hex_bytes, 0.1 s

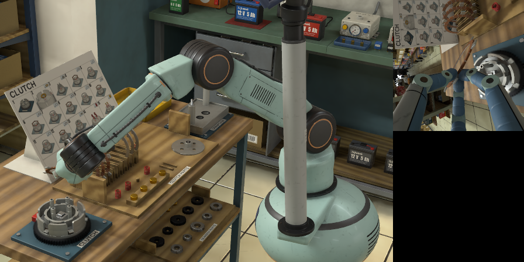R -294 846 1424, -27 58 76, -1 79 -61, 1, tips 0 -10 147, 6 4 146, -6 4 146. Base. Camera 1049, 1 46 89, 100 -3 0

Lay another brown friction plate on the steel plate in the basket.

7F18AF8048AC7A4792FFF800800800800800800800800800800800800
